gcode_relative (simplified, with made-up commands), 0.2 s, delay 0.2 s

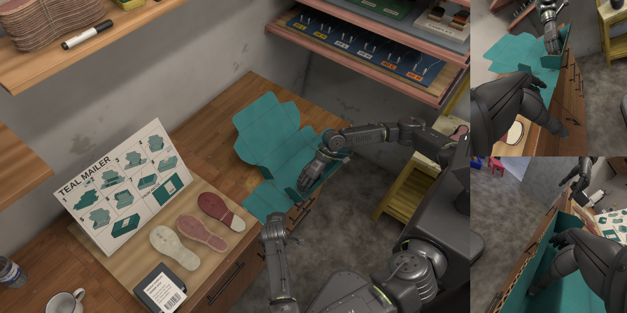R 467 -79 931, -3 4 -100, 9 99 4, 81, tips 13 -10 103, 18 89 104, 3 89 105, -11 90 102, -24 88 86. L 434 185 987, -8 -12 -99, -55 83 -5, 61, tips 13 11 103, 13 -89 104, 5 -37 62, -8 -34 55, -18 -33 50. Base. Camera 222 696 2082, 39 -47 -79, -76 -65 1

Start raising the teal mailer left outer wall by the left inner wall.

T1 G91 G1 X10.1 Y-9.1 Z-0.3 A0.1 B0.7 C0.1 S80.6
T2 G91 G1 X0.4 Y0.0 Z0.2 A-0.1 B-0.2 C0.1 S60.7
